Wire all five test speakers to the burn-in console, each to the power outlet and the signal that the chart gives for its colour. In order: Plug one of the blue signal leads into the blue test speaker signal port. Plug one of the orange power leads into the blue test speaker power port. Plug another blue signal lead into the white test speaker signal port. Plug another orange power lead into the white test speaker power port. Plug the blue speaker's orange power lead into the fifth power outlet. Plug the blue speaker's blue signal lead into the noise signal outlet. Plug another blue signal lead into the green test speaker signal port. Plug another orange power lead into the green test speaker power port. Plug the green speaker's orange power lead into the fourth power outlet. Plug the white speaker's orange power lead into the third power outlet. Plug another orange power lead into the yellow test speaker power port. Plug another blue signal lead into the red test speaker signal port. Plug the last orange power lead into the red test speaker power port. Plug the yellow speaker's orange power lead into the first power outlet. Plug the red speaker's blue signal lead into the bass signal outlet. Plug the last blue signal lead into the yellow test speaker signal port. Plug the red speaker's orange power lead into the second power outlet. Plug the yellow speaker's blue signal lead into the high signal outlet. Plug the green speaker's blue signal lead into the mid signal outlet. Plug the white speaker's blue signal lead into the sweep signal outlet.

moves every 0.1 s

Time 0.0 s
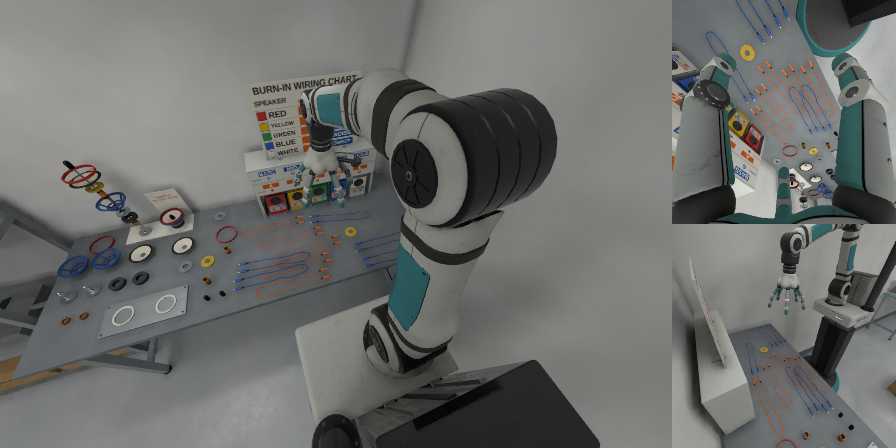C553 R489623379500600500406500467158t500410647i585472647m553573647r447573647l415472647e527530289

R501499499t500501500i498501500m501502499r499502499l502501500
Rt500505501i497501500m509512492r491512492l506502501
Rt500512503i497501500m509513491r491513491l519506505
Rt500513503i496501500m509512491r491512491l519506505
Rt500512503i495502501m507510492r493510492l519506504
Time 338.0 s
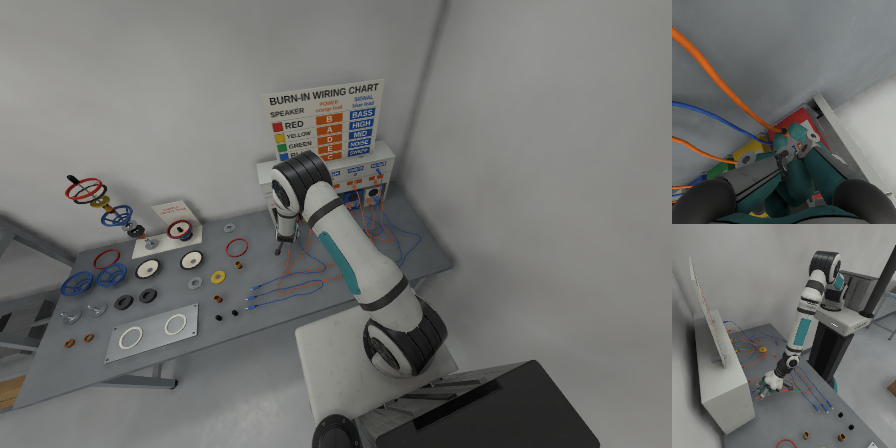C553 R442718404481578559481438576026t500538562i483512576m510507642r489507642l512501576e483576332

R498503509
R500501504
hold
hold
hold
R501498501503498500500
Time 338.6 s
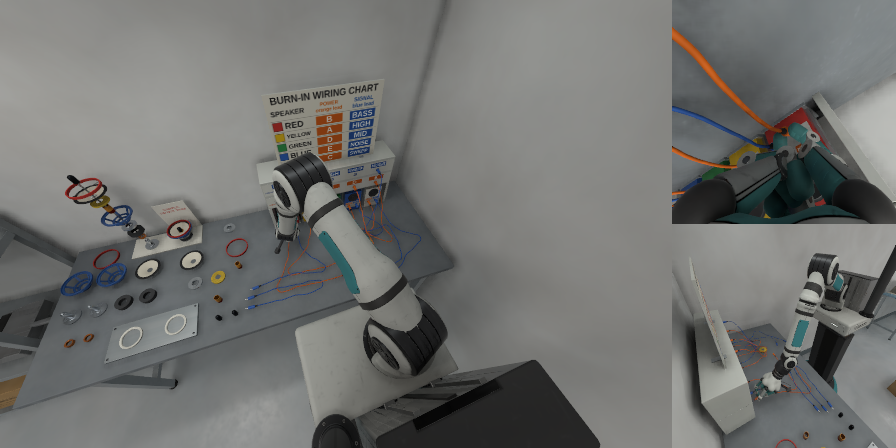C553 R441718406481578560482438576027t500539563i483512575m510507642r489507642l512501576e483578334

R500498503505496499500
R499498504507496499500
R498498504508496499500
R499499504505497499500
R499499505
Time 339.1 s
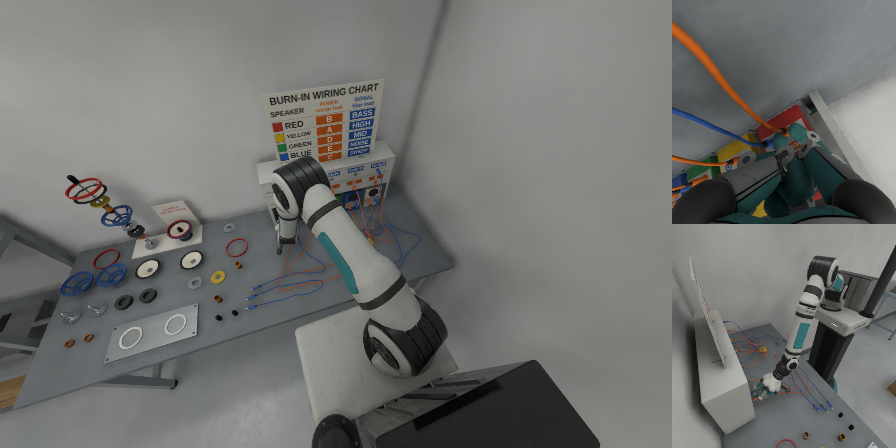C553 R440718408478572566475431568026t500538562i483512576m510507642r489507642l512501576e482580334

R499498505501500500500
R500498505
R500498505
R499498505
R499498504
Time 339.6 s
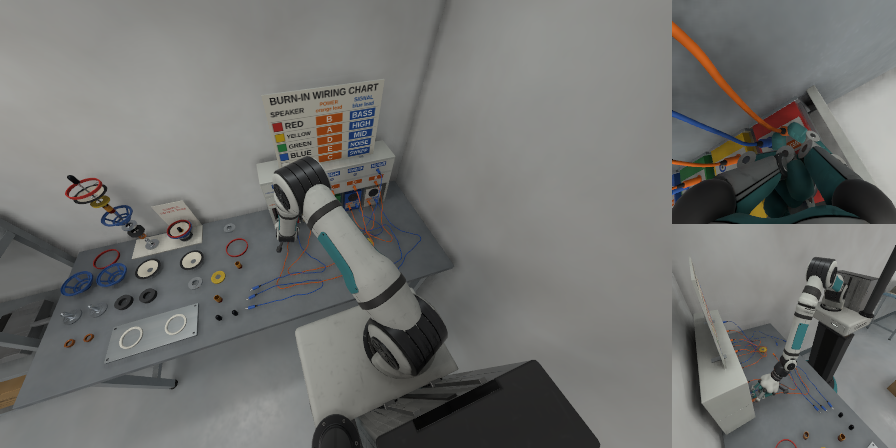C553 R439718411479572567475430567026t500539563i483512575m510505641r489505641l512501576e482581335

hold
hold
hold
R501498503
R501498505
hold
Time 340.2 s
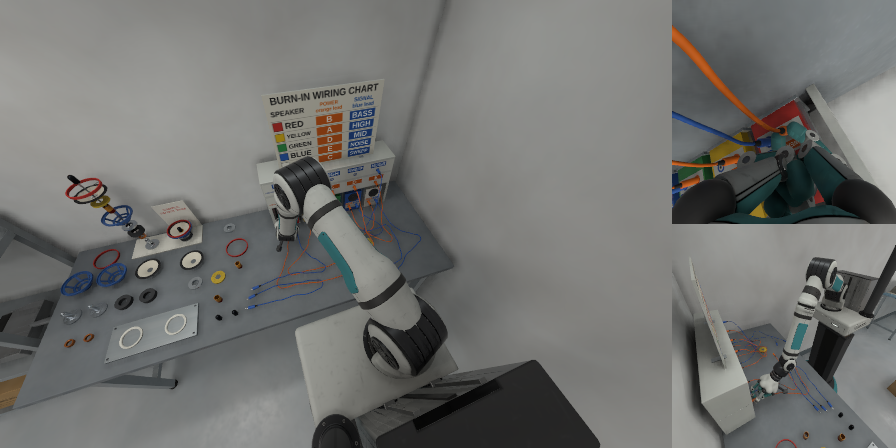C553 R439717412479572567475430567024t500538562i483512576m510503640r489503640l512501576e482581335

hold
R501499500
R502499498
hold
hold
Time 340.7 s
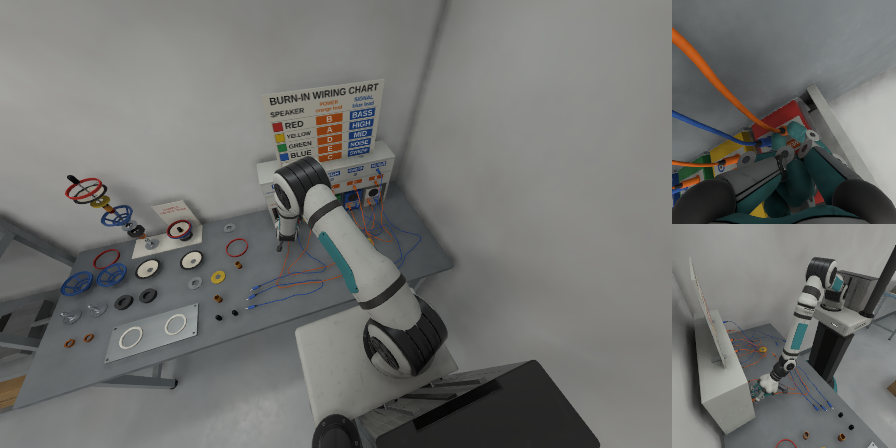C553 R440717412479571567475430567025t500538562i483512576m511504641r489504640l512501576e482581335

R501499499
hold
Rm504506500r496506500
Rm504507500r497508500
Rt500498523m503508500r498508500
Rm503508500r497509500
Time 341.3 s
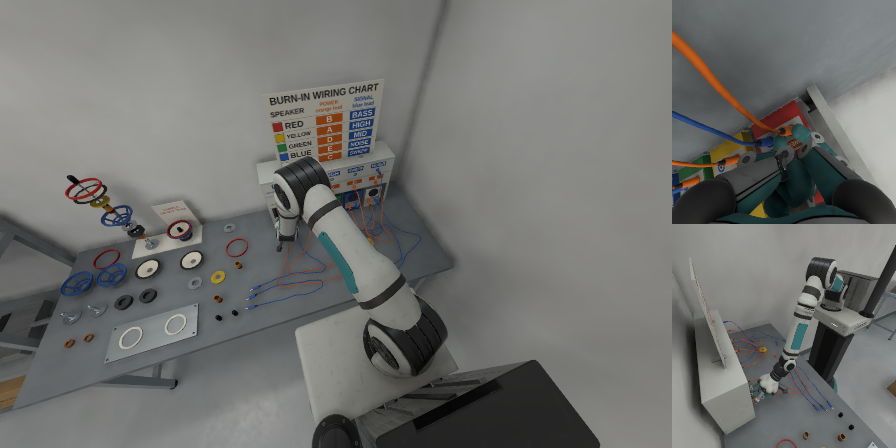C553 R440717412479571567475430567033t500539563i483512575m513511640r487511640l512501576e482581335

Rt500497523m501506504r499506504
Rm498502503r502501503
Rt500496523m495498502r505497501
Rm496498502r504497501
Rt500496524m498500502r502499502
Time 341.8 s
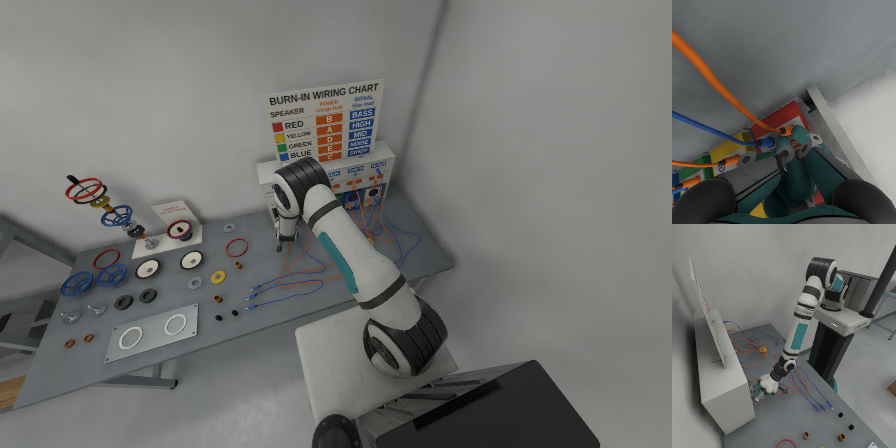C553 R440718412479571567475430567032t500539563i483512575m511513644r489513643l512501576e482581335

Rm500502503r501501503
Rt500497524r500502503
hold
hold
hold
R502500496
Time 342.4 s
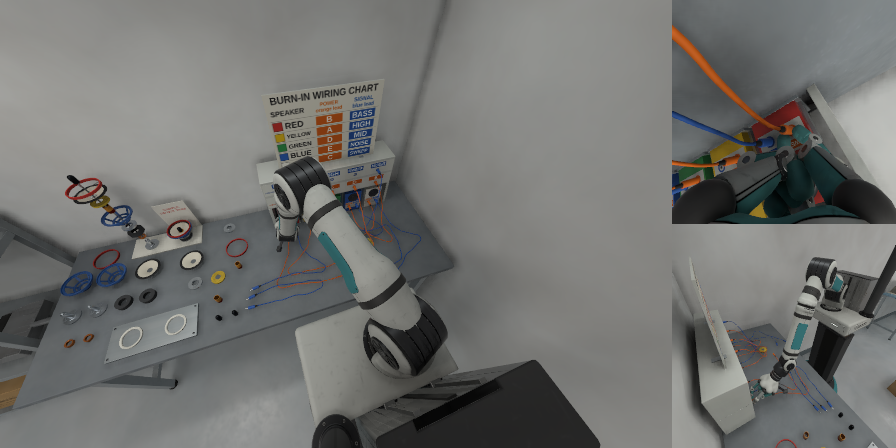C553 R440718411479571567475430567035t500539563i483512575m511515647r489515647l512501576e482581335

R504500493500500501500
R504501490499501501500
R505501488499501501500
R504502488499501501500
R504502490
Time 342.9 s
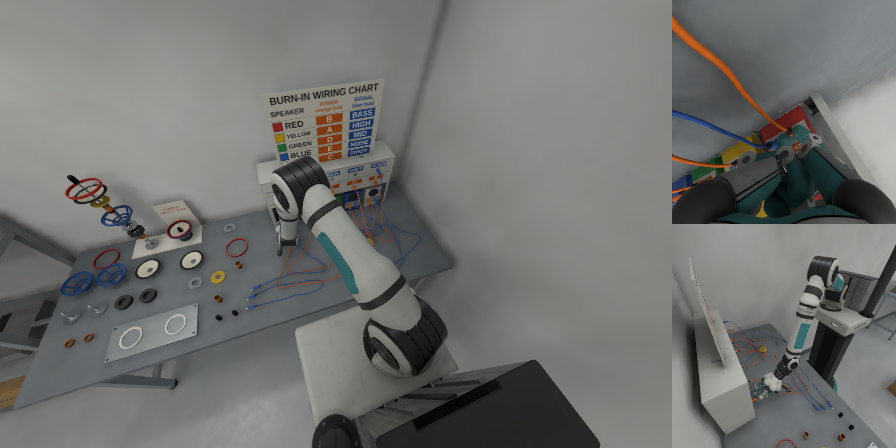C553 R441719406478572566477431568034t500538562i483512575m511515647r489515647l512501576e482580334

R503502495
R501501500
R499500504
R499499505
hold
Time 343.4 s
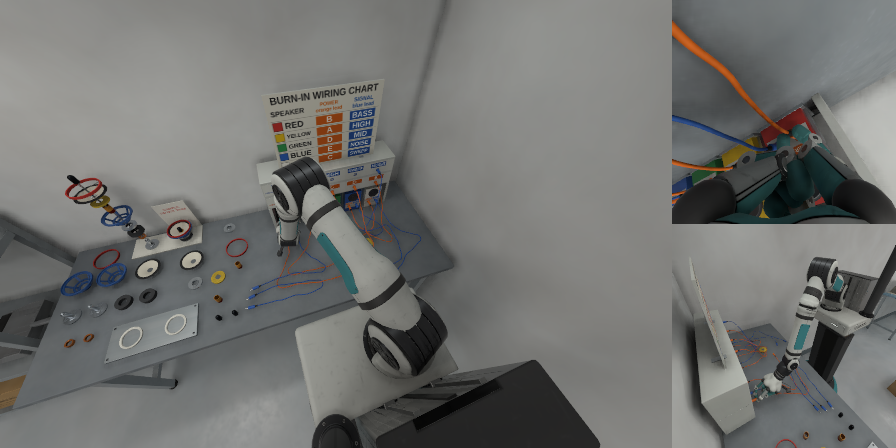C553 R441720407478572566477431568034t500539563i483512575m511514646r489514646l512501576e481581334

Rm499500500r501501500
Rm498501501r501502501
Rm498502501r502503501
Rm493495499r507495499
Rm491492496r509492496
Rm490492495r510491495
Rm492496497
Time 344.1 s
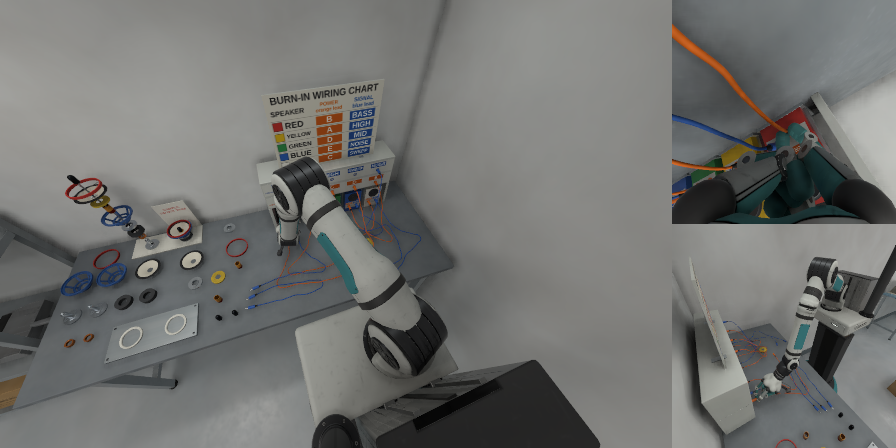C553 R441719407478572566477431568025t500539562i483512575m508508646r492508645l512501576e482581334

Rm494499498r507499498
Rm494501499r506501499
Rr507501498
hold
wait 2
R500498502
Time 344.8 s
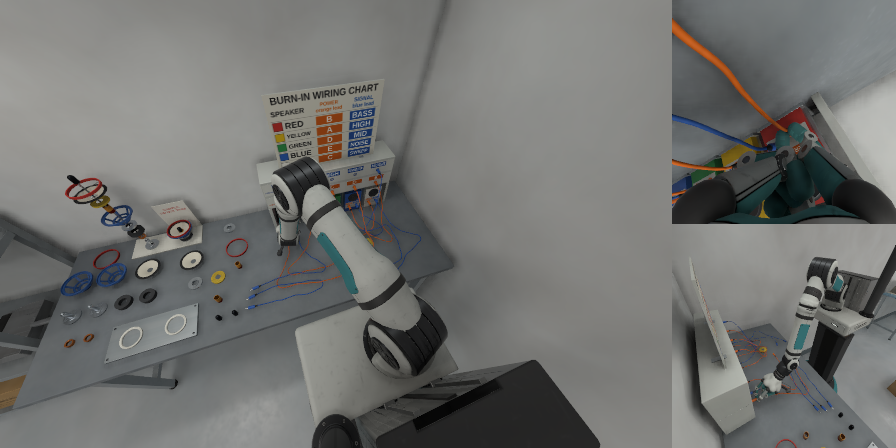C553 R441719407478572566477431568026t500538562i483512575m509509646r492508646l512501576e482581334

R500496504
R499495506
R498494508
R498494510
R498494511
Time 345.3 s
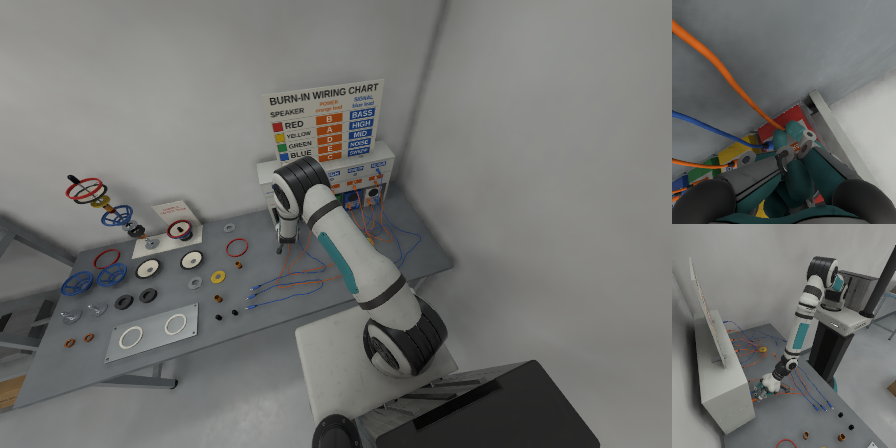C553 R440718409479572565477431569022t500539563i483512575m509503644r492503643l512501576e482581335

R498494510m494507502r506507501
R498495509m494509503r506509502
R498496508t500497523m495510503r505510503
hold
hold
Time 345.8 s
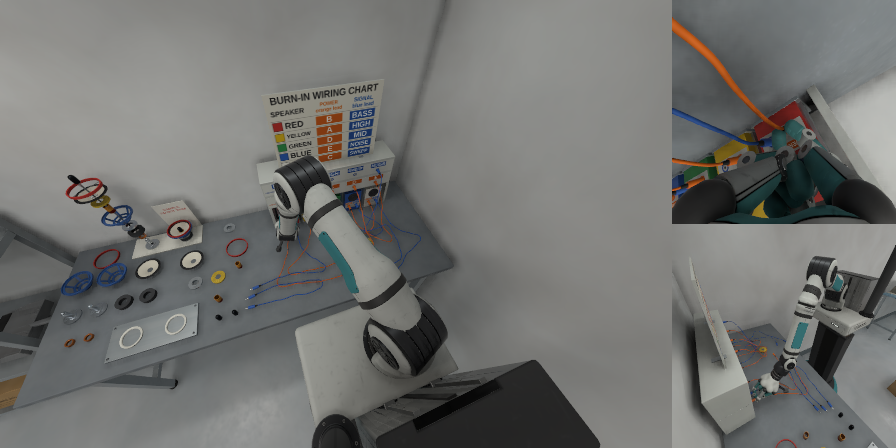C553 R440717411479573565477431569022t500539562i483512575m509501643r491501642l512501576e482580335

R499498507
hold
hold
R499499504
R500499502
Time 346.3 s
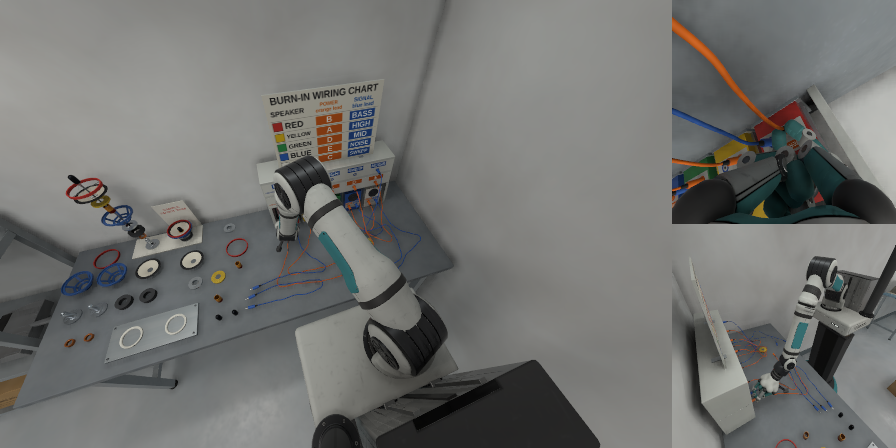C553 R440717411479573565477431569022t500539562i483512575m509501643r491501642l512501576e482581335

R501500500
R501500498
R502500497
R502500497
hold
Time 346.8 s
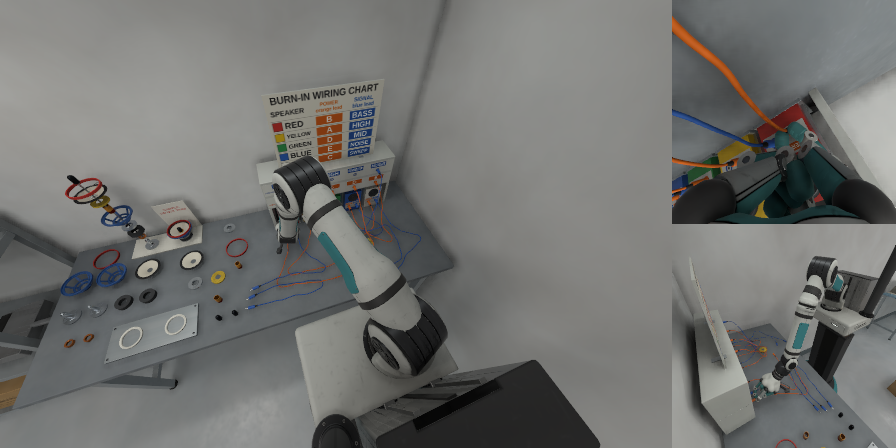C553 R441718409478572566477431569026t500539562i483512575m510508646r491508645l512501576e482580335

Rt500496524m494502499r506502499
R501499500m494500498r506501499
hold
Rt500497524m505507500r495507500
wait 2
Rm505507500r495507500
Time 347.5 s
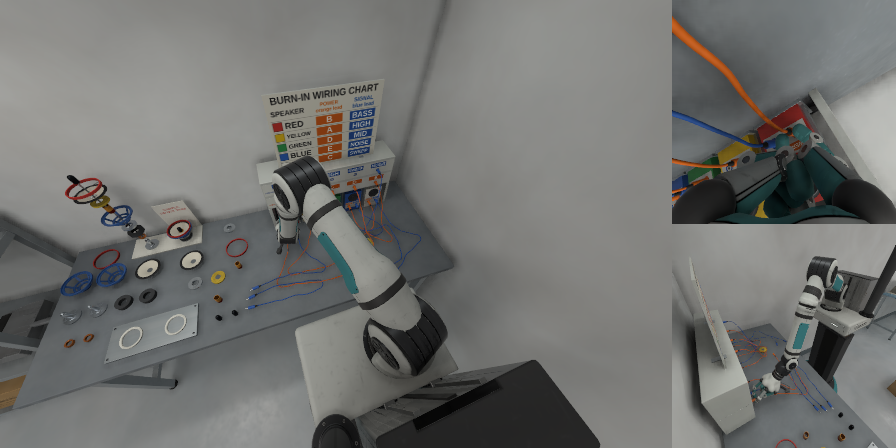C553 R441718409478572566477431568035t500539562i483511575m513514646r487514645l512501576e482580334

Rm505509500r495508500
Rm503507501r496508501
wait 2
Rr500501501
Rm499501500
hold
Rt500497524
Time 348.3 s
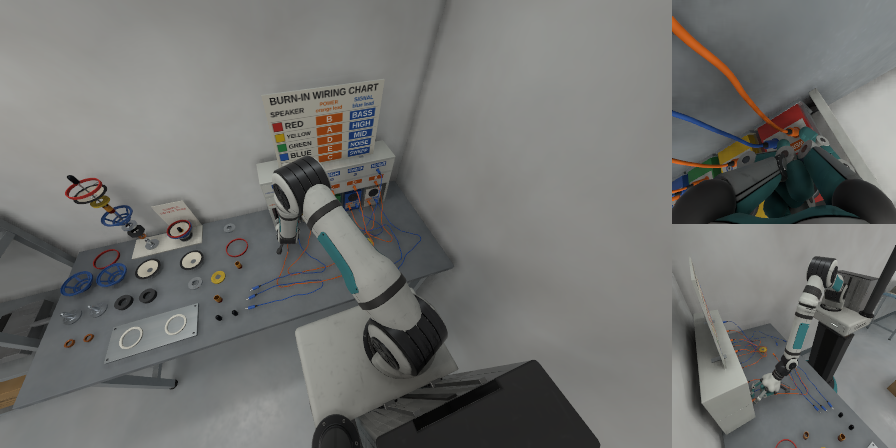C553 R441718409478572566477431568048t500539562i483511574m516523647r483523647l512501576e482580334

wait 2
R501498498
R502496496
R503492493
R505488489
R508484483500501501500
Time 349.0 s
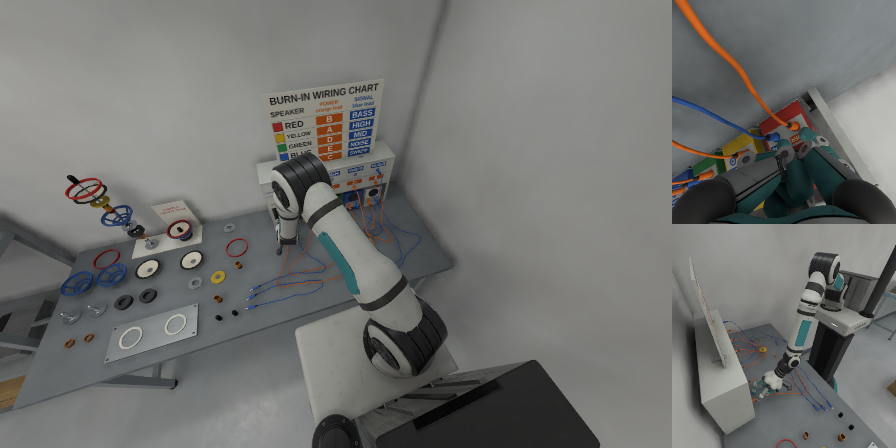C553 R442715405478572566477431568047t500538562i484511575m516523647r483523647l512501576e483577333

R512481478500503501500
R520481475499508501500
R529484474498513501500
R539489477497519501500
R546494479497525501500
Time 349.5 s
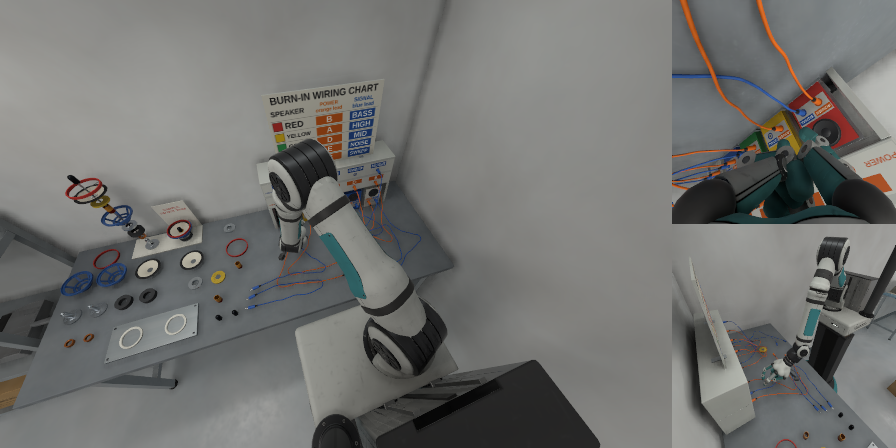C553 R457707393492574567495433574048t500539563i483511574m516523647r483523647l512501576e485566326

R549497481498528501500
R551498481498530500500
R552499482498532500500
R552500483498533500500
R551502483498534500500
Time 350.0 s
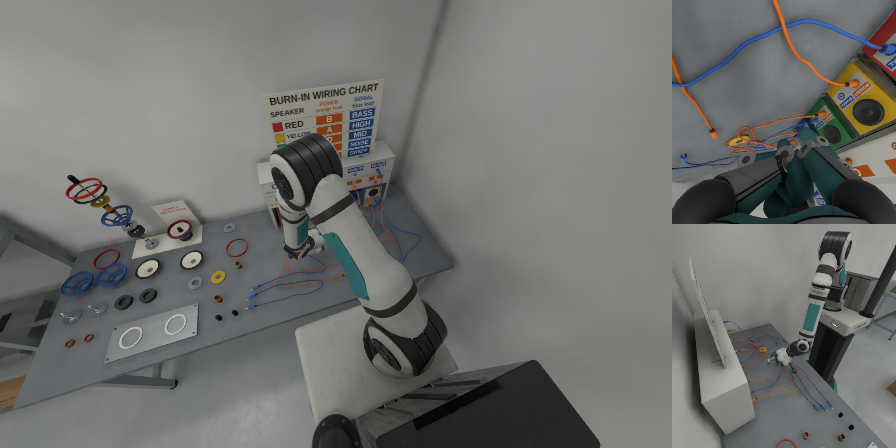C553 R484707383527576559537435567047t500538562i484511574m516523647r483523647l512501576e487562324

R550504484498535499500
R550509485498537499500
R548514486498538500500
R543518488498536500500
R536518491498531500500
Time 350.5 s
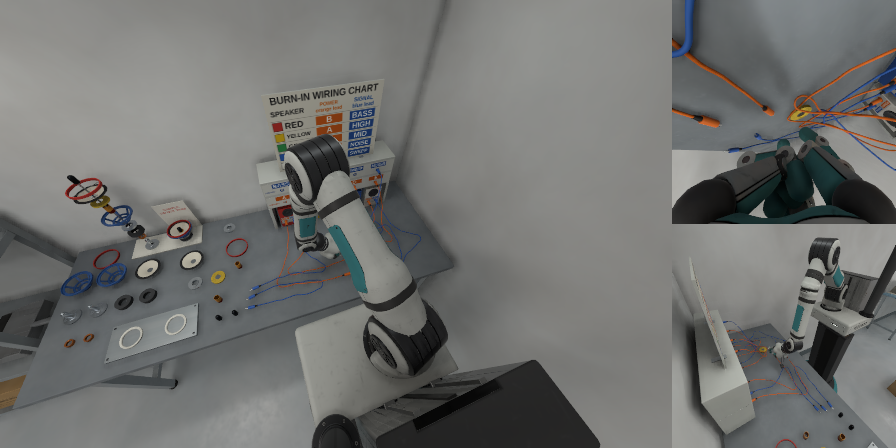C553 R509714375556578528571437533048t500539563i484511574m516523647r483523647l512501576e491566331

R526514493498523500500
R517508495499515500500
R508503497500508500500
R503501499500503500500
hold
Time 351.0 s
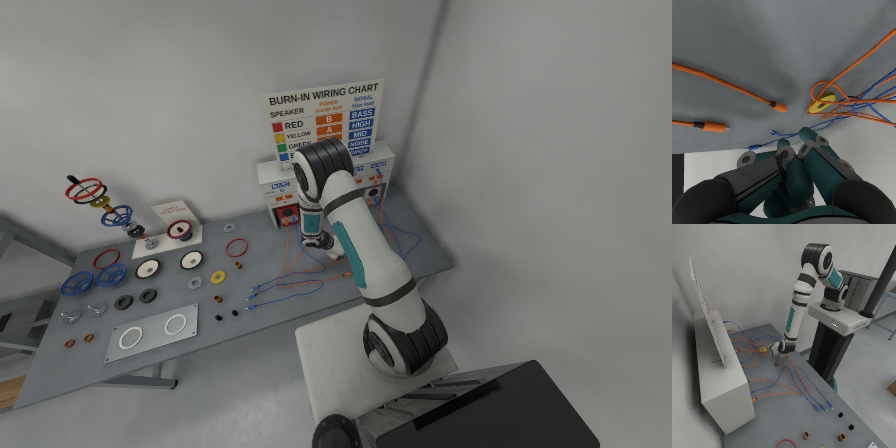C553 R515717373560578516576438519048t500539562i484511574m516523647r483523647l512501576e493571337

hold
R500504499500497500500
R499509497500495500500
R498516496500494500500
R498520496500493499500
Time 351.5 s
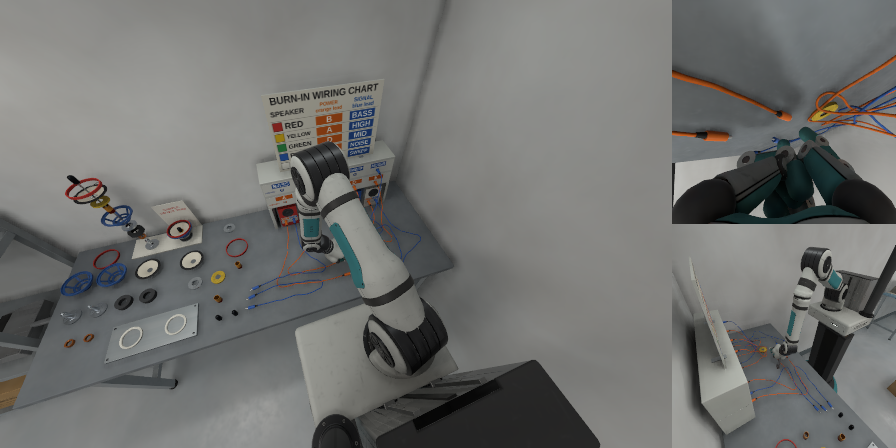C553 R514722372560578520574437525048t500539562i484511574m516523647r483523647l512501576e491574337

R499519497500495500500
R500515498
R501510499
R501505500
hold
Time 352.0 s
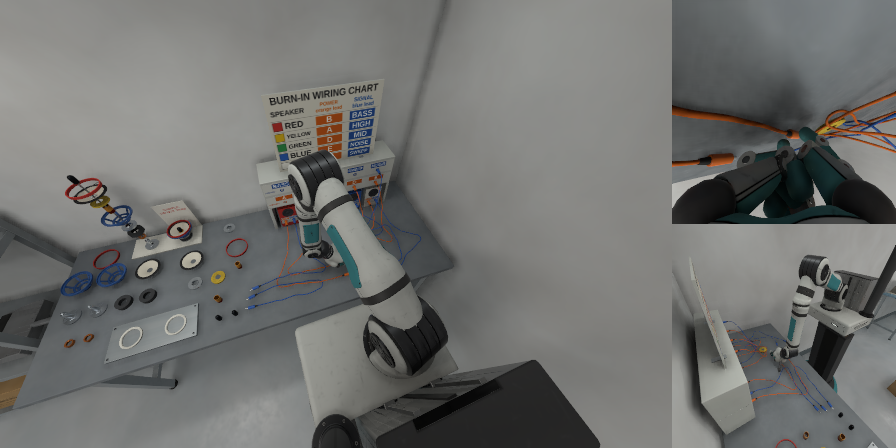C553 R513728372559578522573437527048t500539562i484511574m516523647r483523647l512501576e489580339

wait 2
Rm495493501r505494501
Rm492489496r508490497
Rm492488495r508489496
Rm491487493r509488493
Rm491488492r510488492
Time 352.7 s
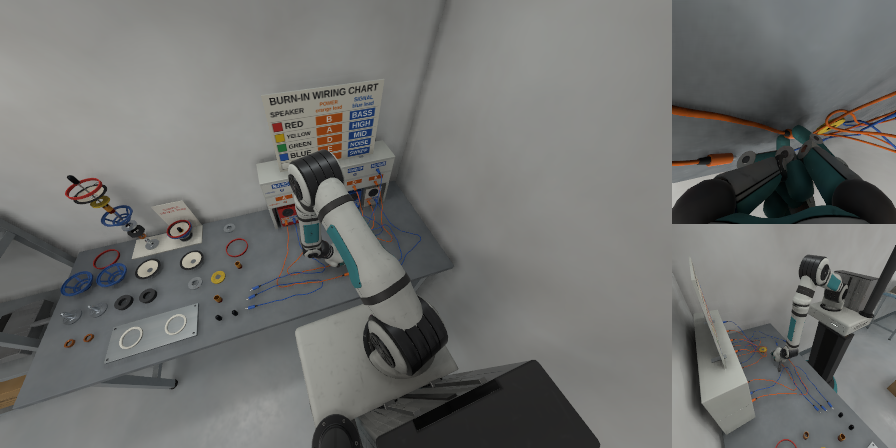C553 R513728372559578522573437527033t500538562i484511574m511514644r488514645l512501576e489580340

Rm490488492r511489491
R500501499m489490491r513490491
Rm489491492r516492490
Rr518494490
hold
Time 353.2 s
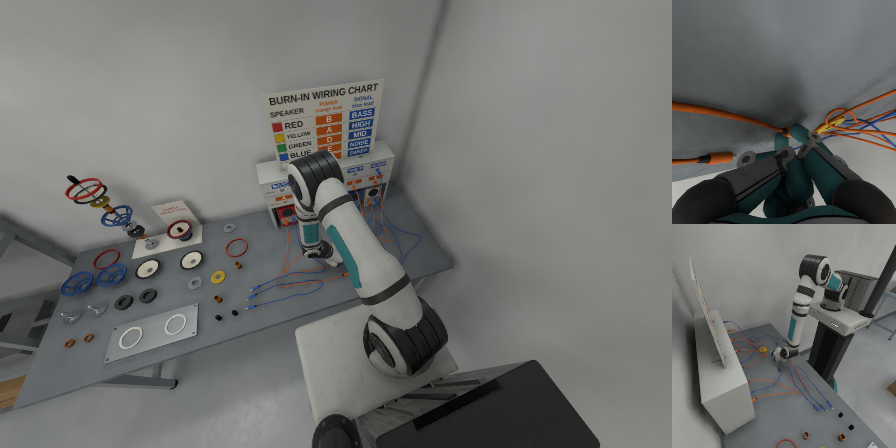C553 R513728372559578522573437527028t500539562i484511574m511509643r490509642l512501576e489580340

hold
R500500500
R500496500
R500489500500499500500
R499480500499497500500
R493470501499492501500
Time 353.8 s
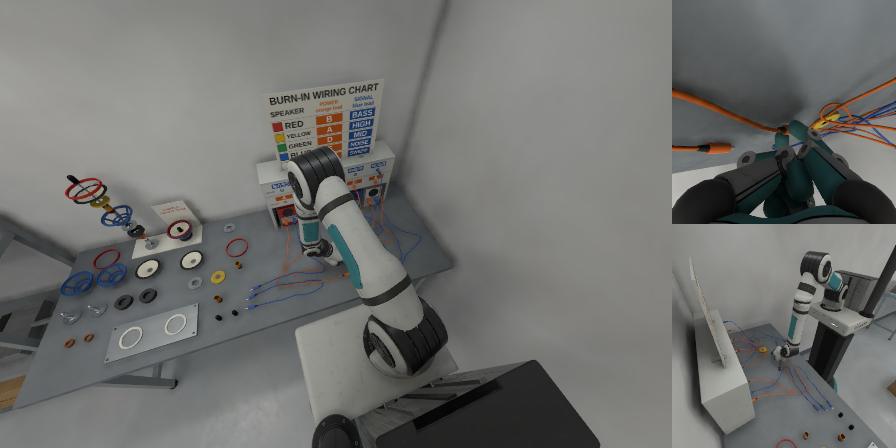C553 R513723372559578523572437529025t500539562i484511574m513503641r492507641l512501576e490576337

R487464502498487502500
R479461504498480502500
R472461507498474503500
R466465509498471503500
R463469511498470502500
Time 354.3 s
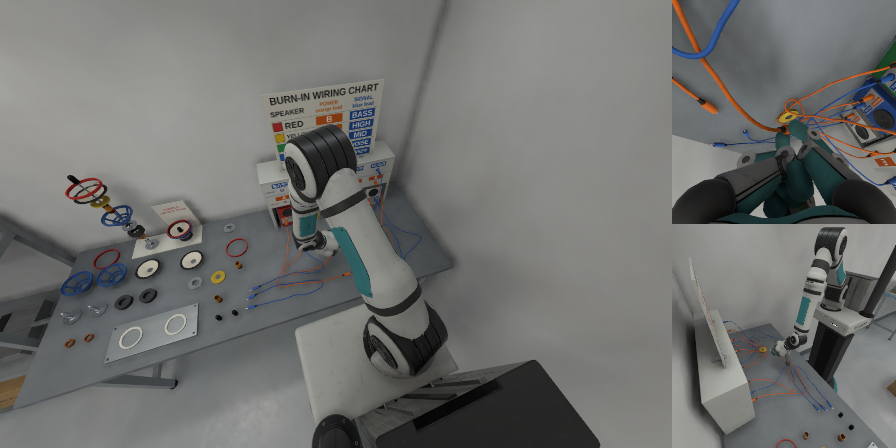C553 R499704376543581540558442557025t500538562i484511574m513502641r493507641l512501575e493557324

R459473512498469500500
R457476513499469500500
R456478514500470500500
R456478515501470499500
R456480517502471498500
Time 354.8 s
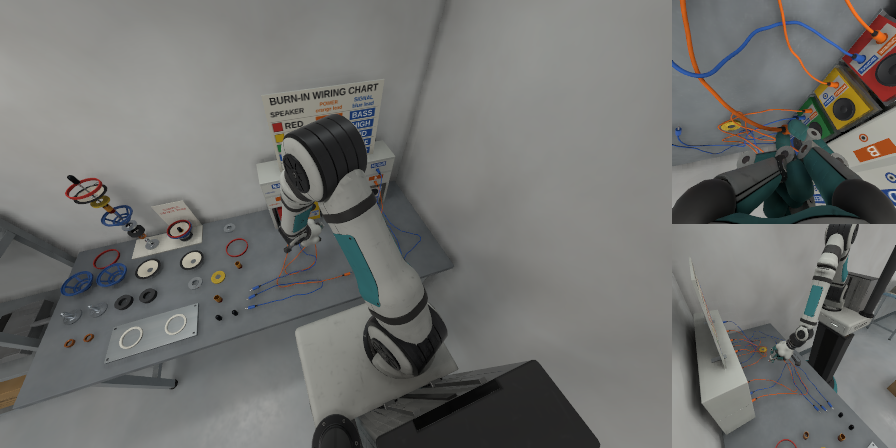C553 R475692384516582556518442580025t500538562i484511574m513502640r493507641l512501575e495549315

R457482519503472498500
R459487523503473497500
R461491526503475497500
R466495529503480497500
R472497530503485497500
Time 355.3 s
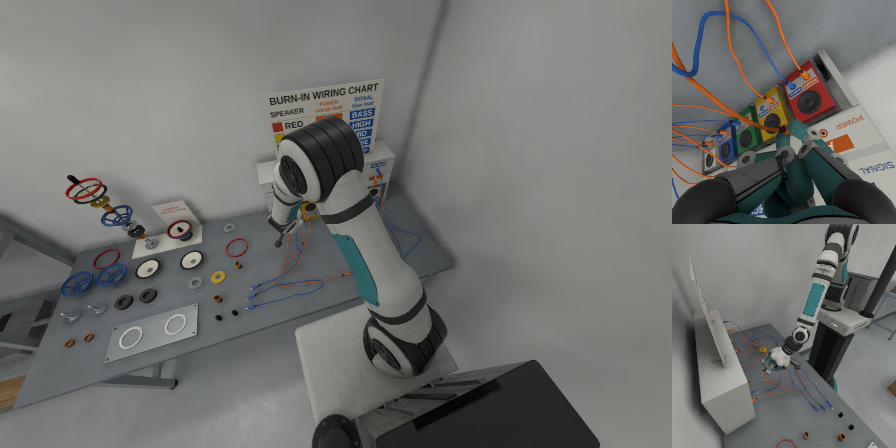C553 R453686397494578562477439576025t500539562i484511574m513502640r493507641l512501575e494551317

R481499527502490498500
R488499522501495499500
R494498516
R497499509500499501500
R500499504
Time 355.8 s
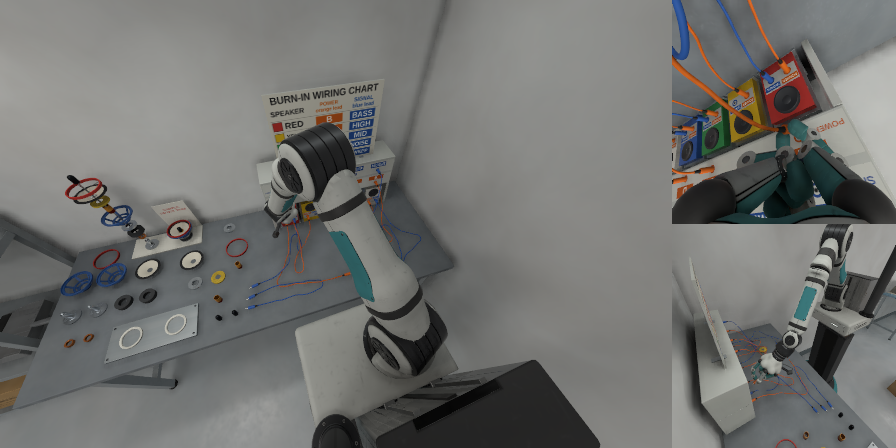C553 R446686407490578562469438572025t500539562i484511574m513502640r493507641l512501575e492556321

hold
hold
hold
hold
hold
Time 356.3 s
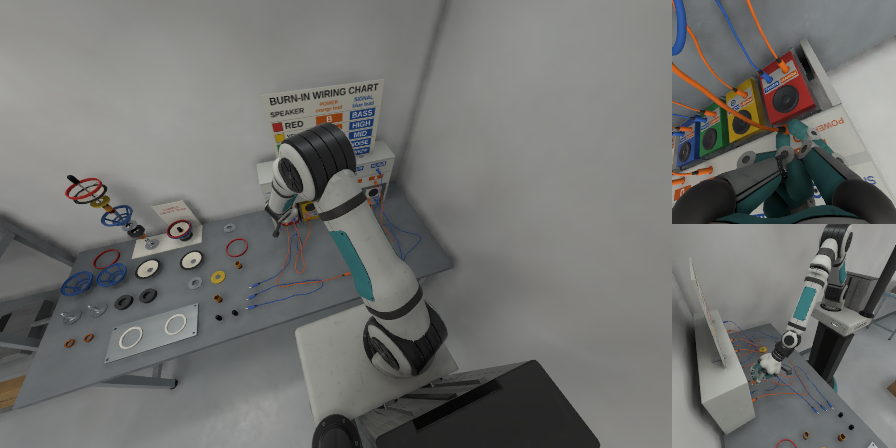C553 R446686408489578562469438572025t500539562i484511574m513502640r493507641l512501575e492556322

hold
R501498500500503502500
R501498501499506504500
R501498502498508505500
R502497502497510506500
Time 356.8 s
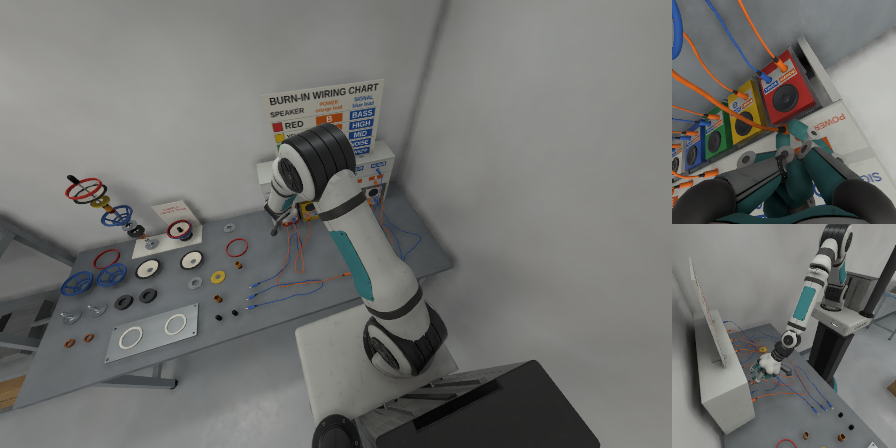C553 R445686408490578562477438575025t500539562i484511574m513502640r493507641l512501575e492556322

R501497502497511507500
R501497503497511507500
R501498503497511507500
R501497503497510507500
R501497503497508506500
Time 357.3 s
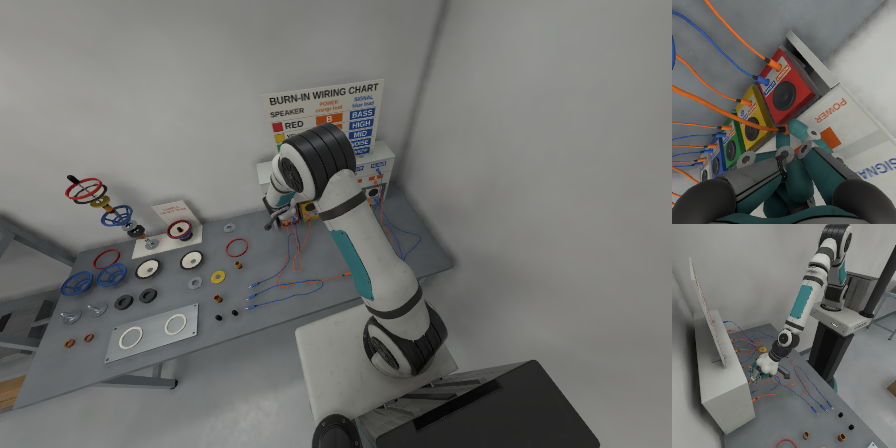C553 R445685410492580559500441581025t500539562i484511574m513502640r493507641l512501575e493556322

R501498504498506504500
R500499504
R499499505
R499498506
R500498505
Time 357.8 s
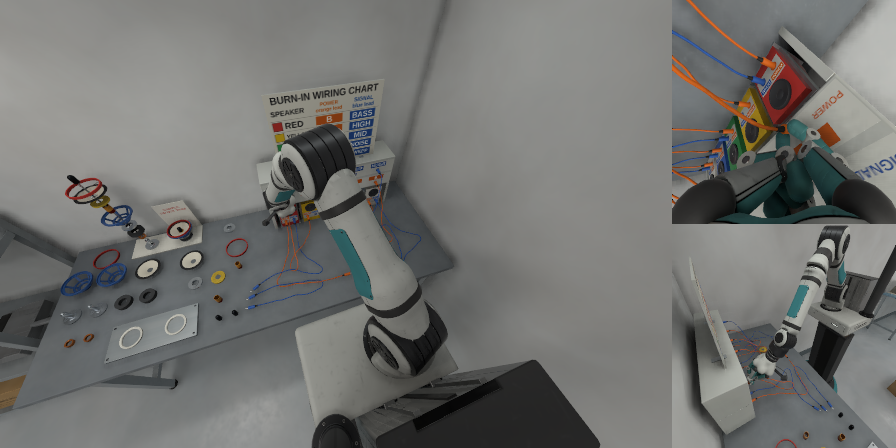C553 R445685413493581558507443582025t500539562i484511574m513501640r493507641l512501575e493558324

R500497504500500501500
hold
R499498502
hold
hold
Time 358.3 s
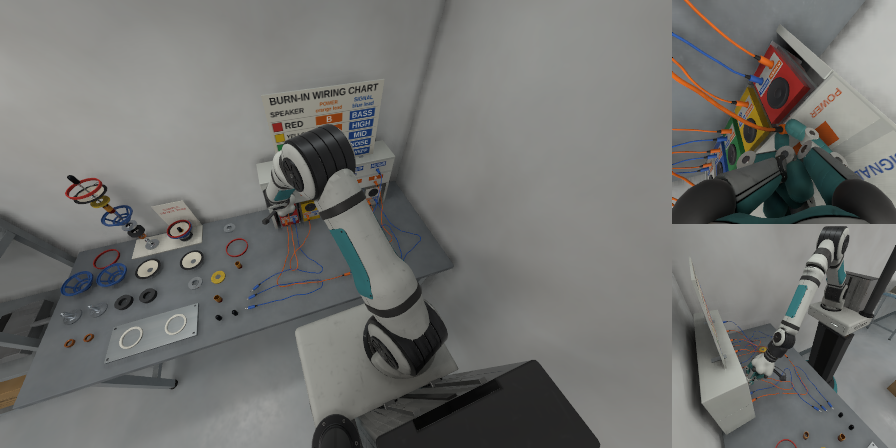C553 R445685414492581558507443582024t500539561i484511574m512499638r492506640l512501575e492558324

hold
R499498502
R499497503
R498497504
R498497505
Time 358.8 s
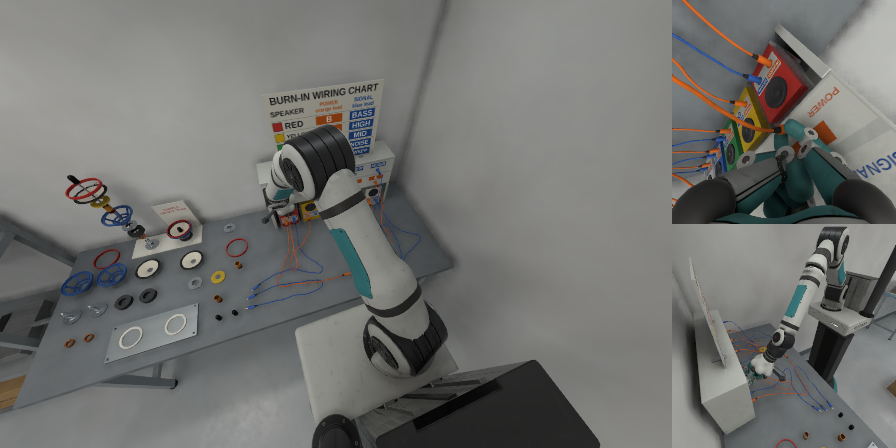C553 R444684415493581558507443582024t500539562i484511574m511497637r492505640l511501575e492558324

hold
hold
R500499499
R501500496
hold
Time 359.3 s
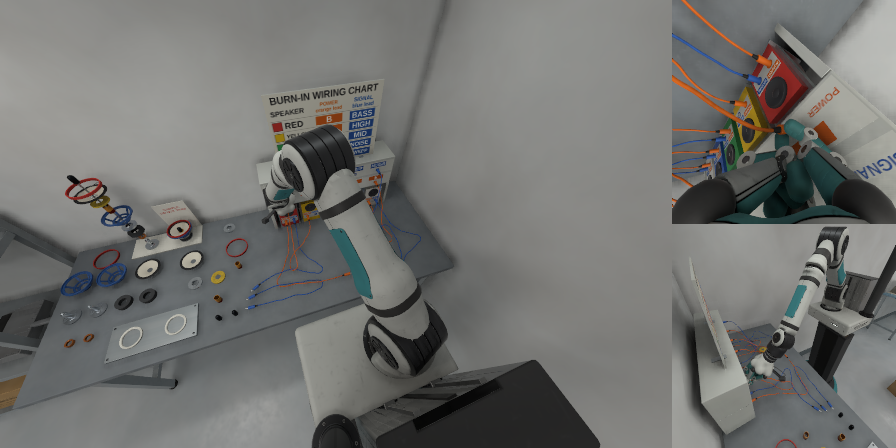C553 R444684414492581558507443582024t500539561i484511574m511498638r492507641l511501575e492558324

hold
hold
Rt500497523m504509502r496507500
Rm502509501
R500498499m501510501r496507500
Rm502510501r495507500
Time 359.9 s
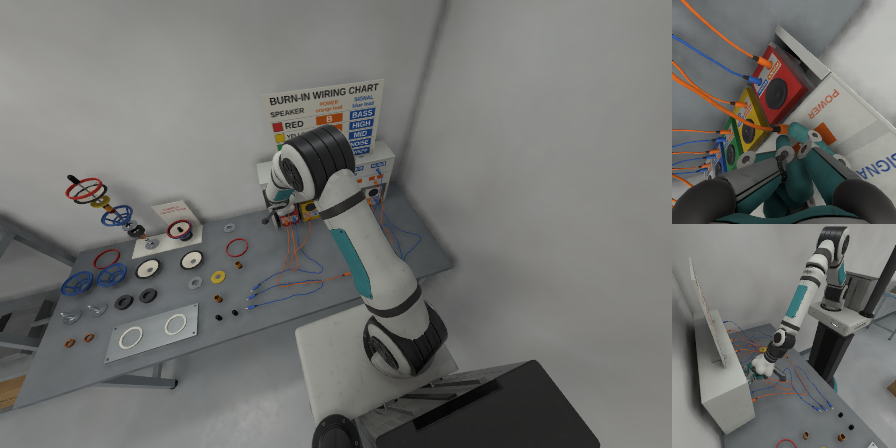C553 R444684414492581558507443582030t500540562i484511573m512504638r489513640l511501575e492558324

Rm504510502r496505501
Rm507511505r497503501
Rt500497522m512512508
Rm514511507r500499501
Rm515511507
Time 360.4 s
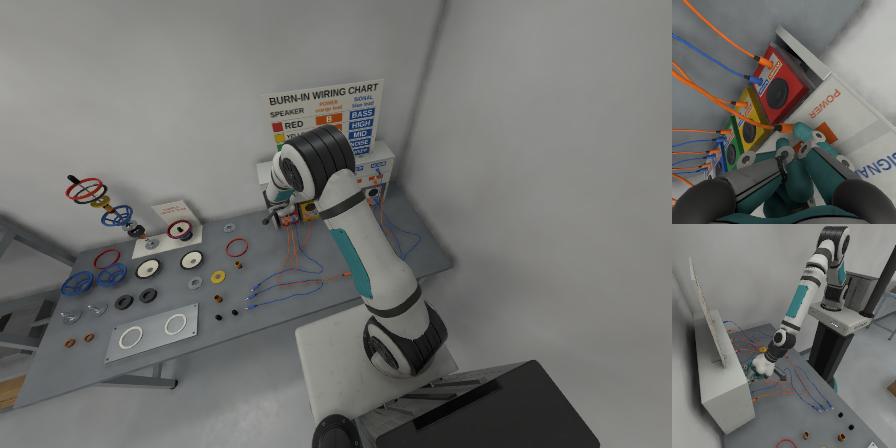C553 R444685414492581558507442581036t500539561i484511573m517508640r486517641l511501575e492558324

Rt500498523m516511506
Rm515512506
Rm513513506
Rm510516506
R499498502501498498500m507518507
R499498501501495496500m504519506
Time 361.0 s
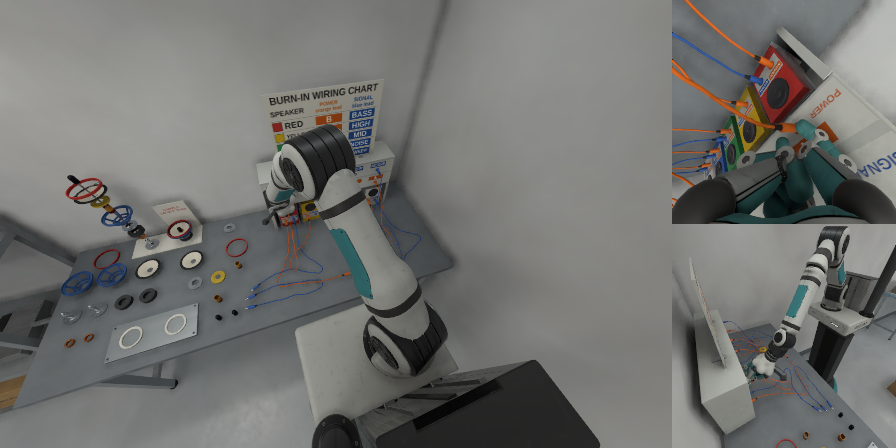C553 R444684414492581558505442581039t500540562i484511573m520509642r486516642l511501575e492558324

R499498501502492495500m503519506
R500498501502491494500t500496523m503518505
R500497501502491493500m505514504
R500497500502491493500t500497523m508510503
R500497500502491494500m512505501
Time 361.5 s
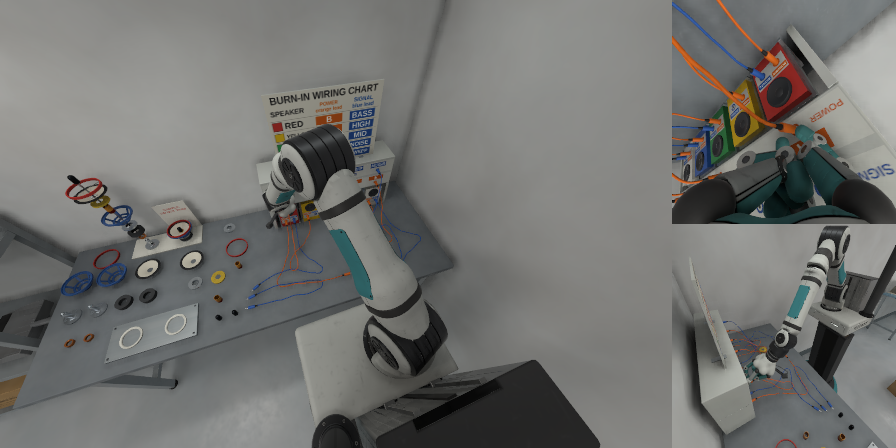C553 R444684413492580560486439578039t500539561i484511573m516516644r486516642l511501575e492558324

R500498499502491494500t500497523m515499500
R501499498502491494500m512494498
R502499496502492494500m505489496
R504499492501495496500m490496500r501500502
R505500488m485501502r503498502
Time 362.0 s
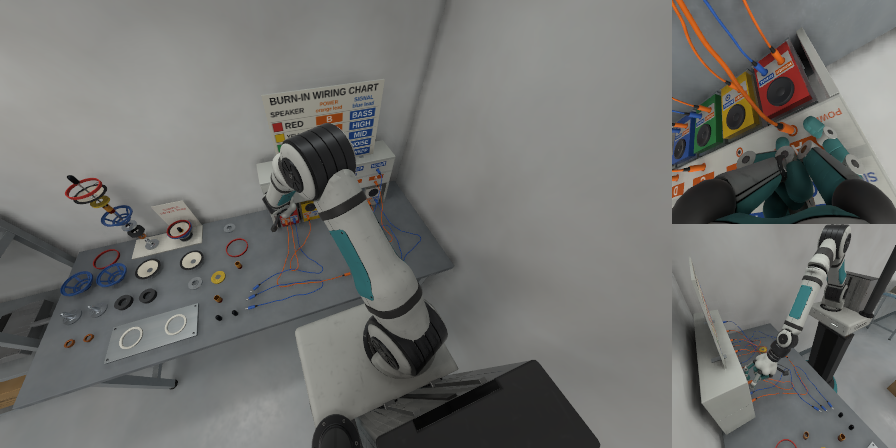C553 R444684411491578561469439573044t500540562i484511573m528509642r486516642l511501575e493557322

R506503487t500496523m485502502r504497502
R505504489m489503502r503498502
R504504493t500497523m494502502r501500502
R502503496r500501502
hold
